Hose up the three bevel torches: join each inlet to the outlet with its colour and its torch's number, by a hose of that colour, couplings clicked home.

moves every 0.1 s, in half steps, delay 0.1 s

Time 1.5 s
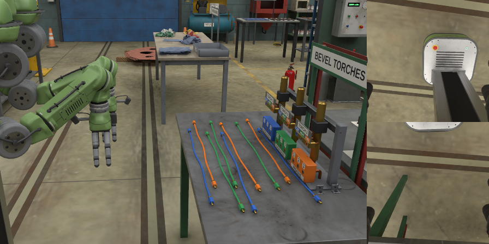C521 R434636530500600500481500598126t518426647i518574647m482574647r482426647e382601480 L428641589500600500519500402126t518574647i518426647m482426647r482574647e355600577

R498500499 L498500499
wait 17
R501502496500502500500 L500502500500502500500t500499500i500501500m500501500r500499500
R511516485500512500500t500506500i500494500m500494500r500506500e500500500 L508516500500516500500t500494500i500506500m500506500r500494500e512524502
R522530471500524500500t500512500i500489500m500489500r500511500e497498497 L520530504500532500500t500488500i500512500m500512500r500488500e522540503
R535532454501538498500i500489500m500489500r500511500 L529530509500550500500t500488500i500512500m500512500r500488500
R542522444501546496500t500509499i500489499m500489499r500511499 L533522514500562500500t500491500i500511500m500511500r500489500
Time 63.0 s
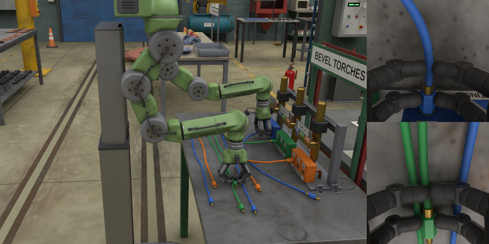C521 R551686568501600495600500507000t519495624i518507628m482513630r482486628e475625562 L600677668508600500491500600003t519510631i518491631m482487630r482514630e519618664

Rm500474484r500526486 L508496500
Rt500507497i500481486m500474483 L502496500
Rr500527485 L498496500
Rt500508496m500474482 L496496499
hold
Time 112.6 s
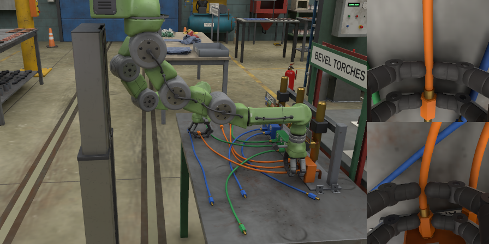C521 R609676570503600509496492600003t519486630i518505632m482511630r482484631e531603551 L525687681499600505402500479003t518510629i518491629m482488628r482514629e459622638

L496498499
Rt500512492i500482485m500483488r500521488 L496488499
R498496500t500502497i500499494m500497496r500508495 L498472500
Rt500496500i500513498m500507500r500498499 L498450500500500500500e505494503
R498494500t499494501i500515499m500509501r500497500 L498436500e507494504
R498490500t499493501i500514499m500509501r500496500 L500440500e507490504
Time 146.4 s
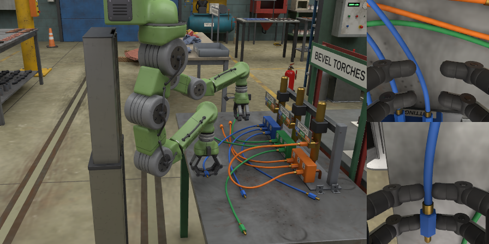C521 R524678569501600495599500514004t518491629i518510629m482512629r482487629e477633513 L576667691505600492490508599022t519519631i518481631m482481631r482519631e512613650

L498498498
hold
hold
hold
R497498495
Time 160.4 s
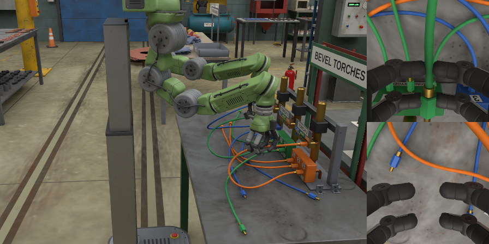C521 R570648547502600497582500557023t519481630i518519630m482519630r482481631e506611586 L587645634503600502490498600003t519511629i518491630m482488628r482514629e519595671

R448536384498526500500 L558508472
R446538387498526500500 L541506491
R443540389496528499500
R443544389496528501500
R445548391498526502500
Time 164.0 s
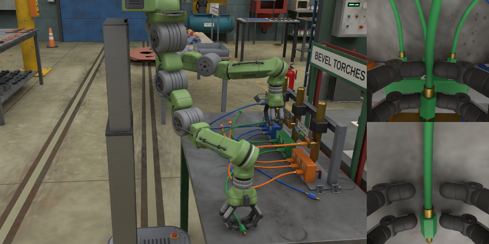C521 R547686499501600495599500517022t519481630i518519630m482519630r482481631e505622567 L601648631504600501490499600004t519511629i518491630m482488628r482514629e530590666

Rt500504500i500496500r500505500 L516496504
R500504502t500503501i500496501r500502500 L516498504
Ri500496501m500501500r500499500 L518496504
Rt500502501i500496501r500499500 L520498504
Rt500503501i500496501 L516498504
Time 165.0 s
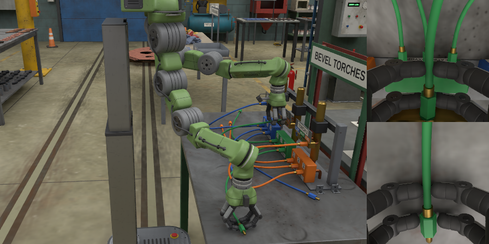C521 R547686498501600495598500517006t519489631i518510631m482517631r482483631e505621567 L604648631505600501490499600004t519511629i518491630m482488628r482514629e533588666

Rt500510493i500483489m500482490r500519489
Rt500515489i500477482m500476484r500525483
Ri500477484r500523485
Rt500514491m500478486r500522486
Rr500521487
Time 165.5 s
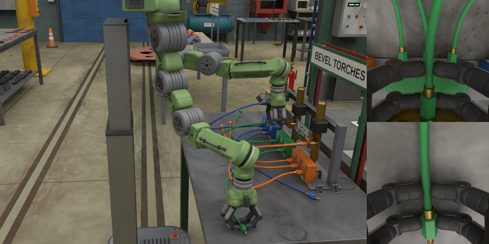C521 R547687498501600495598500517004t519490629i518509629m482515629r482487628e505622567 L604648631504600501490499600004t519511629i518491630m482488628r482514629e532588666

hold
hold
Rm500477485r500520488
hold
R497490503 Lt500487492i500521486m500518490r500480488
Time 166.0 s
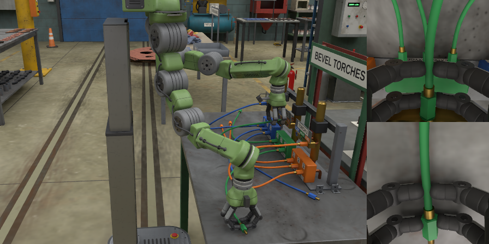C521 R547687498501600495598500517004t519490629i518509629m482515630r482488627e505622567 L604648631504600501490499600004t519511629i518491630m482488628r482514629e532588666

R497470503 L502498502t500496497i500508494m500508496r500490495
R505438513500488500500 Lt500505500i500494499m500496501r500502500
R515412532500472502500t499514491 Lt500508501i500490501m500493503r500505501
R530406556499460504500 L502494502t500508501i500489501m500492502r500505501
R542418577499456504500 L499490504m500494502r500505501
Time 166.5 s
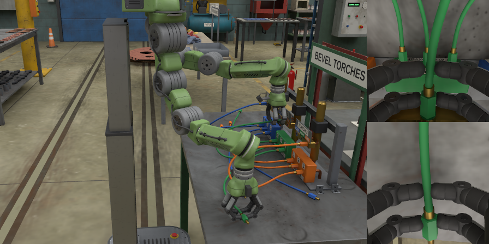C521 R548676501501600495597500526004t519490629i518509629m482515630r482488627e505620569 L604648631504600501490499600011t519515630i518487629m482485629r482516630e533588666

R547434593502454502500 L487478505t500502501i500497501m500498501r500502501
R547442599502452502500 L472462506
R547444599502452502500 L443456518500490500500t500499500i500501500m500501500r500499500
R549446599499452504500 L410464537500474500500
R549446599499452504500 L397482565500460500500
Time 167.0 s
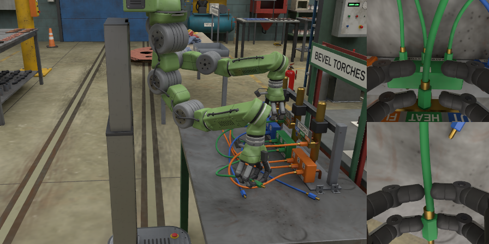C521 R560659523501600494579503562003t518490629i518509629m482515630r482488627e506617579 L599641632505600501488500599023t519520631i518480631m482481631r482520631e528588668

R551446602500452502500 L408498590500452502500
R551446602500452502500 L426508608499446504500
R553448602500452502500 L441514618501444504500e433522559
R553454602500454502500e511478513 L446516621502446502500e439532554
R553462602500454502500 L448518621502446502500e439538550
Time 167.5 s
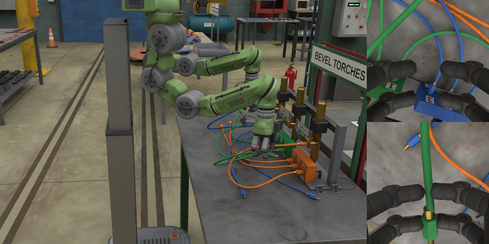C521 R573646548501600492546506588003t518490629i518509629m482515630r482488627e508610587 L578640654505600502449501586022t519519630i518481631m482481631r482519631e506595683

R555478601500454502500 L446520621502446502500e441534544
R561490600500454500500e520488513 L445518623502444502500e442528538
R566510587500456500500e517492514 L444524621502444502500e439524533
R571522567500460500500t501514491e544478516 L447532617502446500500
R567528546500468500500e543484510 L451556606502446502500
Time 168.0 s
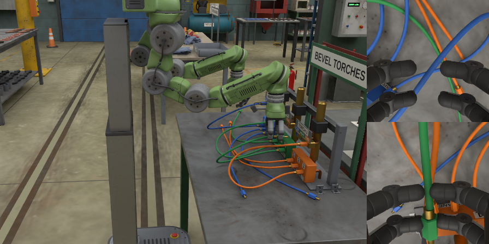C521 R589642573503600491507508599003t518490629i518509629m482515630r482488627e516606592 L565645685503600503415501553022t519519630i518481631m482481631r482519631e490603694

R553526528500482498500e538498506 L460582587502446502500e475518509
R532518513500492498500 L469600563502448500500
R514506503 L479604538502452498500
L485598521502458498500
L491580512502466498500
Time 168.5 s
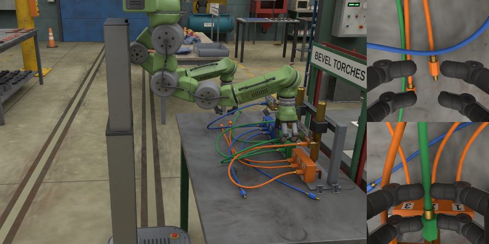C521 R601647580504600492491509599003t519490629i518509629m482515630r482488627e524604594 L556668705500600504400500506022t519519630i518481631m482481631r482519631e479611697

R496498499500500498500 L494552507502478498500
R498498500 L498524502
Re502498500 L498506500500498498500e500510500
hold
hold
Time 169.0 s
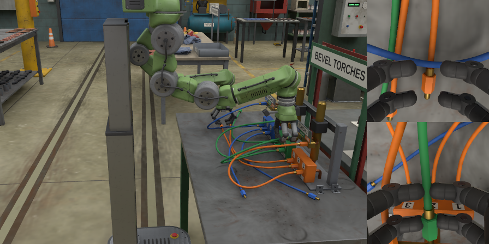C521 R601647580505600492491509599003t519490629i518509629m482515630r482488627e523604594 L555678706500600505400500493022t519519630i518481631m482481631r482519631e479614697

hold
hold
R504502501492504498500 L497502512500506500500
R512502501486506499500 L494504525500512500500
R514502501488504499500 L495506532500510500500
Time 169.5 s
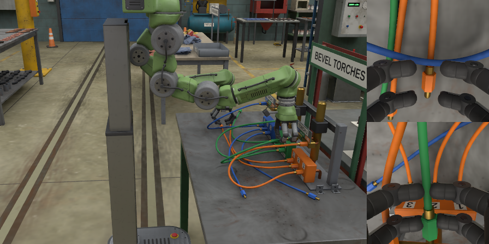C521 R601648580505599489493512599003t519490629i518509629m482515630r482488627e524604594 L555678708500600505400500495022t519519630i518481631m482481631r482519631e479614697

R514498501 L495508530
R510500502 L496516520
R510496502 L495524511
R506498501 L497530503
R506496499 L498528500
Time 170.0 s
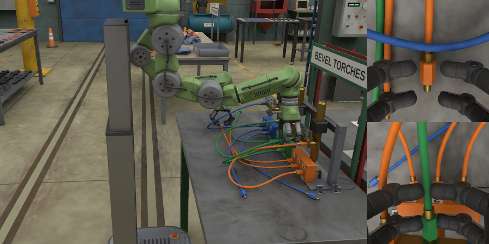C521 R605648580505599485494516599003t519490629i518509629m482514630r482488627e527604595 L555683713500600505400500498022t519519630i518481631m482481631r482519631e479616697

L496522489
L499514479
L497508475
L498504473
L497502477
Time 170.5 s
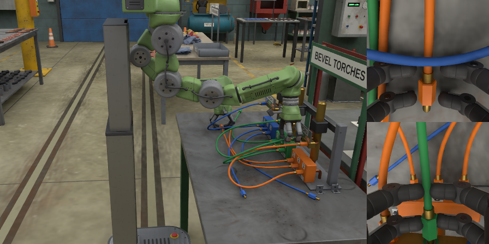C521 R605648580505599485494516599003t519490629i518509629m482514630r482488627e528604595 L555686709500600505400500498022t519519630i518481630m482481631r482519631e478617697

L498502481
hold
L499502496
hold
Lt499500501
L498502498t499498501i500502501m500503500r500497500
R506496501 L499504494t500496500i500504500m500505500r500495500
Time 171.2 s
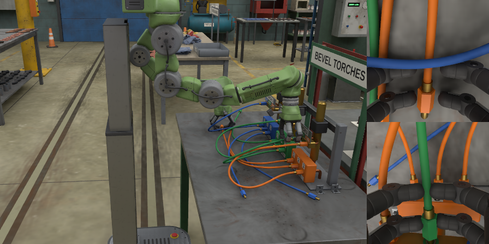C521 R605648580505599485494516599003t519490629i518509629m482515630r482488627e528604595 L555686706500600505400501498021t518519630i518481630m482481631r482519631e478617697

R512494503 L498506491t500496500i500505500m500505500
R516494504 L497506493t500496500i500505500m500505500r500495500
R516496502r500521488 L497506497502502502500i500505500m500500499r500500499
R516496502m500477484 Lt500497500i500505500m500500499r500500499
R518496502 Lt500497500i500505500
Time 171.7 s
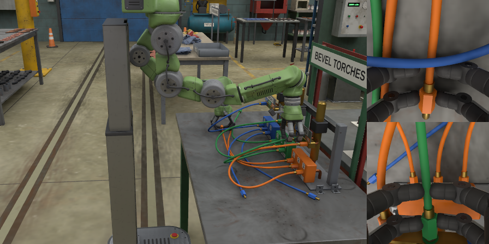C521 R608647580505599485494515599003t519490629i518509629m482515630r482488627e530603595 L555686705501600505400501498012t518513631i518485631m482484631r482516631e478617697

Rt500515491 Lt500497500i500505500
Lt500496500i500506500
R504496501i500476484
R500496500m500476484 Lt500497500i500506499
R498496500i500476483 Lt500496499i500501499
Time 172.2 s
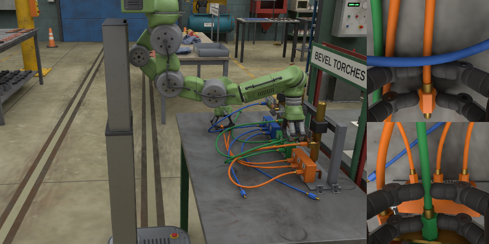C521 R608648580505599485494515599003t519490629i518509630m482515630r482488628e531603595 L555686704501600505400501498007t518510631i518487631m482484631r482516630e478617697

R496496501t500515490 L496508501t500501499i500502499
Lt500495496i500511494m500510495r500490496
Lt500490492i500520488m500519489r500482490
Lt500485489i500525482m500524484r500476484
Lt500487491i500521485m500520487r500480487
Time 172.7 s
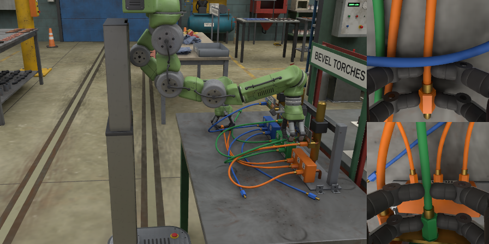C521 R608648581505599485494515599003t519490629i518509630m482514630r482488628e530603595 L555686705501600505400501499004t518509630i518489630m482486629r482514629e478617697

Lt500489493i500519488m500517490r500483490
L492504500t501488493m500518490r500482490
Rt500509494i500483489m500482489r500515492 L490490500t501488492i500521487m500519489r500481489
R500496500t500499499i500498497m500494496r500503499 L482472498t500487491i500522485m500520488r500481488
Rt500492501i500508501m500503500r500494503 L463448492m500521487r500480487
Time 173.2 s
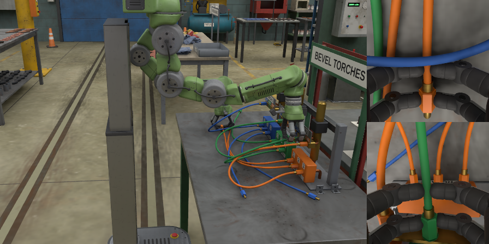C521 R608647581505599485494515599004t519489629i518509630m482515631r482488628e530603595 L554684704500600505400500499003t519509630i518489630m482487629r482514629e476616696

R498494500t500491501i500511501m500505500r500493503 L440432484t500486490i500523484r500479487
R498492500t500491502i500511501r500493503 L419438476i500524483m500522486r500478486
R496486499t500496501i500505501m500503500r500496501 L414452464t500485490
R484472498t500499500i500501500m500501500r500499500 L433458442e442482511
R464458494500504500500t500501500 L464456424500502502500e481490518
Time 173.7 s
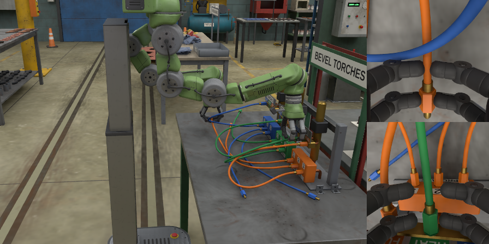C521 R607644580505599485494515599024t519480631i518520631m482520631r482480631e530601595 L536670696500600506400501499003t518509630i518490630m482487629r482513629e459609697

R435460487502518500500e482488500 L505456413500512502500e527490514
R411472476504536499500t500501500 L536460412497524503500
R402494461504550499500 L555462412497536503500
R403508447506558499500 L561460413499544504500
R409518438506560501500 L560462415499548504500
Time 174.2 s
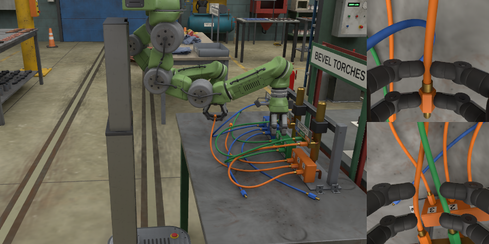C521 R589638575503599486520513597023t519481631i518519631m482520631r482481631e518603594 L543661677500600506402499518003t518509630i518490630m482487629r482513629e469607698

R414524435506560499500 L560462417499548504500
R417528434504560499500 L560462417498548502500
R416534436504562499500 L560462417498548502500
R423548442504562499500 L558462417500548502500m500523485
R432562448505560497500 L558460417500548500500
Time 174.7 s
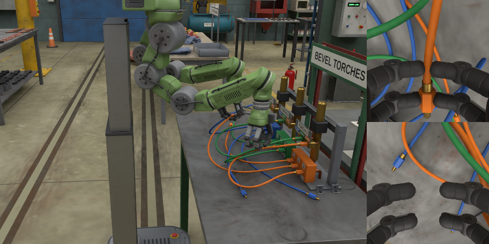C521 R566647557499600492571506570023t519481631i518519631m482520631r482481631e501611592 L560651653499600507421495561003t518509630i518490630m482486629r482513629e495602685

R444580457503560497500e480534499 L559462419500548500500e575482441
R458590468503560497500e462520512 L560464417500548500500
R471594483501556496500 L560466417500548500500
R483588492499550494500 L560470417500548500500
R490574498499542494500 L565486422500548500500
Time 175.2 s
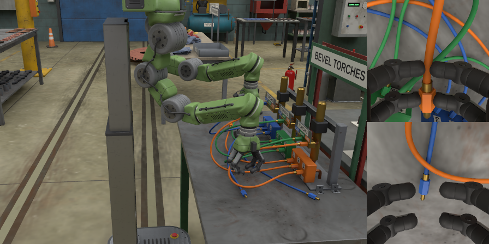C521 R557669550499600495596502527023t519481631i518519631m482520631r482481631e493620593 L576642631500600509454492589002t518509630i518490630m482486629r482513629e514595669

R494556499499534496500 L572502428500548500500
R498530502498520498500 L574518447500546498500
R498510502 L571526467498540498500
L559526485498526498500
L544518496499514496500r500478486
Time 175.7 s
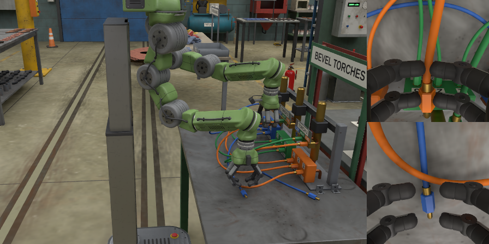C521 R557677549500600495599500511023t519481631i518519631m482520631r482481631e492623594 L593646619501599510487490599002t518509630i518490630m482486629r482513629e528589658

R497498503 L522510501
hold
hold
hold
Li500524482
